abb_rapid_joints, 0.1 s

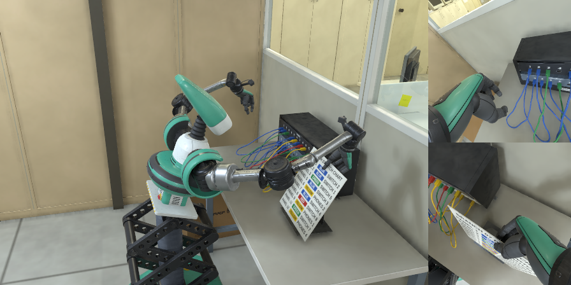R joints 127 45 -88 55 -66 107 -154, 580 -288 1015, -61 36 -70, 78 10 -62, 0, tips 15 41 124, 21 53 125, 4 51 125, -13 49 121, -28 49 108. L joints 151 79 -94 118 -100 101 -103, 491 344 1054, 14 -16 -98, -76 -65 0, 14, tips 15 -26 124, 15 -67 125, 7 -43 74, -10 -40 66, -21 -39 59. Torso joints 117. Base. Camera -269 -1542 1776, 26 87 -41, 96 -28 0
T_ROB_R: MoveAbsJ [127.4,45.3,-88.0,54.8,-66.4,107.5,-154.1], vmax, fine, tool0;
T_ROB_R: g_MoveTo 0.0;
T_ROB_R: Set_thumb [15.2,40.7,123.7];
T_ROB_R: Set_index [20.7,52.5,124.8];
T_ROB_R: Set_middle [3.6,51.2,125.3];
T_ROB_R: Set_ring [-12.7,48.9,121.0];
T_ROB_R: Set_little [-27.5,48.6,108.3];
T_ROB_L: MoveAbsJ [150.5,79.4,-94.2,118.3,-99.8,100.7,-102.6], vmax, fine, tool0;
T_ROB_L: g_MoveTo 14.3;
T_ROB_L: Set_thumb [14.7,-25.9,124.0];
T_ROB_L: Set_index [15.0,-67.2,125.3];
T_ROB_L: Set_middle [6.6,-43.3,73.9];
T_ROB_L: Set_ring [-10.1,-40.1,66.3];
T_ROB_L: Set_little [-21.2,-39.5,59.0];
Set_torso [117.2];
Set_base [0.0,0.0,0.0];

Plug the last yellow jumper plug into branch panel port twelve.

T_ROB_R: MoveAbsJ [127.0,44.4,-87.4,56.7,-65.8,106.7,-151.3], vmax, fine, tool0;
T_ROB_R: Set_thumb [16.2,75.7,103.7];
T_ROB_R: Set_index [19.0,31.7,114.9];
T_ROB_R: Set_middle [4.7,39.7,119.0];
T_ROB_R: Set_ring [-11.7,44.9,119.0];
T_ROB_L: g_MoveTo 14.4;
T_ROB_L: Set_thumb [14.6,-25.1,124.5];
T_ROB_L: Set_index [14.7,-67.6,125.3];
T_ROB_L: Set_middle [5.7,-43.4,73.2];
T_ROB_L: Set_ring [-10.2,-40.3,65.6];
T_ROB_L: Set_little [-20.9,-39.5,59.1];
Set_base [0.0,-0.1,0.0];
